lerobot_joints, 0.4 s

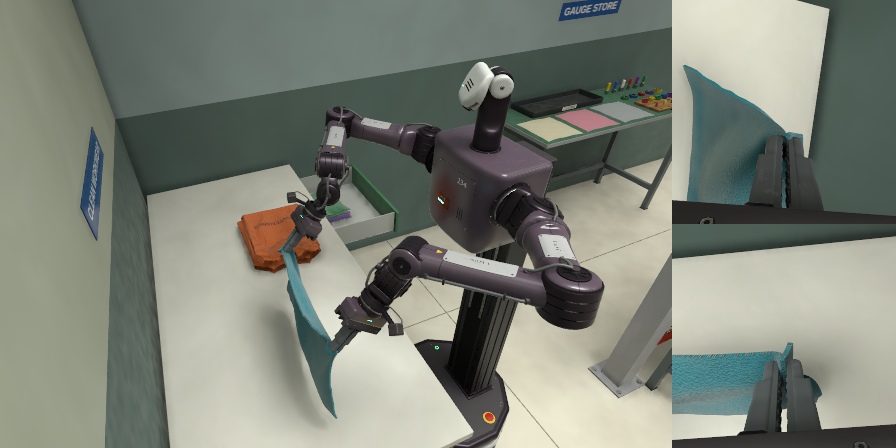R joints 100 47 -96 113 -71 -30 -27, 579 -164 1129, 65 -1 -76, -1 -100 0, 4. L joints 111 56 -109 115 -60 -25 54, 585 221 1131, 66 -1 -75, 75 0 66, 3. Torso joints 826. Base. Camera 796 776 1921, -30 -74 -60, -92 39 -3
{"right_j1.pos": 100.3, "right_j2.pos": 47.2, "right_j3.pos": -95.8, "right_j4.pos": 113.4, "right_j5.pos": -71.2, "right_j6.pos": -30.3, "right_j7.pos": -27.2, "right_grip.pos": 4, "left_j1.pos": 110.6, "left_j2.pos": 56.5, "left_j3.pos": -108.7, "left_j4.pos": 114.8, "left_j5.pos": -60.5, "left_j6.pos": -24.7, "left_j7.pos": 53.6, "left_grip.pos": 3, "t1.pos": 825.7, "forward.pos": 0.0, "left.pos": 0.0, "turn_left.pos": 0.0}

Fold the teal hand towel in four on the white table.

{"right_j1.pos": 101.5, "right_j2.pos": 47.2, "right_j3.pos": -94.8, "right_j4.pos": 113.8, "right_j5.pos": -72.1, "right_j6.pos": -30.7, "right_j7.pos": -26.9, "right_grip.pos": 2, "left_j1.pos": 111.8, "left_j2.pos": 57.4, "left_j3.pos": -107.4, "left_j4.pos": 115.9, "left_j5.pos": -61.4, "left_j6.pos": -24.9, "left_j7.pos": 53.8, "left_grip.pos": 2, "t1.pos": 825.7, "forward.pos": 0.0, "left.pos": 0.0, "turn_left.pos": 0.0}
